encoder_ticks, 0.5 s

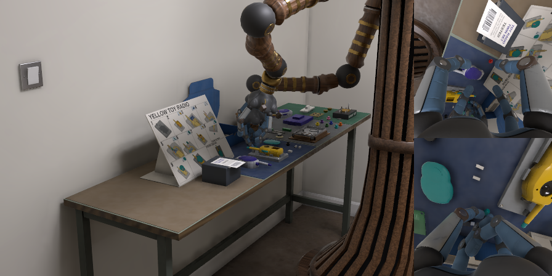R joints -22 12 -15 81 3 -92 -29, 530 69 20, 0 1 -100, 41 91 1, 4, tips 0 -8 176, -27 0 109, 7 15 181, 16 0 141. L joints 79 79 -147 136 14 -69 -20, 391 353 168, 33 12 -94, 22 96 20, 80, tips 0 50 179, 50 0 179, 0 -50 179, -50 0 179. Torso joints 565. Base. Camera -689 2228 783, 54 -79 -28, -83 -56 -1
1800,2179,1873,2970,2084,1006,1723,4,0,-8,176,-27,0,109,7,15,181,16,0,141,2948,2943,381,3599,2213,1265,1823,80,0,50,179,50,0,179,0,-50,179,-50,0,179,565,0,0,2048

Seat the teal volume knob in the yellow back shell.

1800,2179,1872,2970,2082,1005,1724,0,0,-1,172,-26,0,113,5,12,180,20,0,135,2948,2943,381,3598,2213,1265,1822,79,0,49,179,49,1,179,0,-49,179,-50,0,179,565,0,0,2048
